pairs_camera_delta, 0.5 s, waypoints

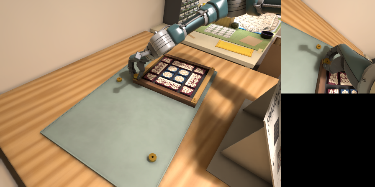R -19 -84 807, -6 73 68, -70 -52 49, 16, tips 15 31 124, 24 63 125, 5 62 125, -10 43 56, -22 41 51. Base. Camera 522, 3 -75 -66

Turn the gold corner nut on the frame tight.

position x=-3 y=-1 z=+0 rotation rx=-1.8 ry=+48.7 rz=+42.8 grip=-15 thumb thumb_x=+2 thumb_y=+13 thumb_z=-4 index index_x=-1 index_y=-6 index_z=-2 middle middle_x=+0 middle_y=-4 middle_z=-1 ring ring_x=+0 ring_y=-1 ring_z=+0 little little_x=+0 little_y=+0 little_z=+0 | base forward=+0 left=+0 turn_left=+0.0
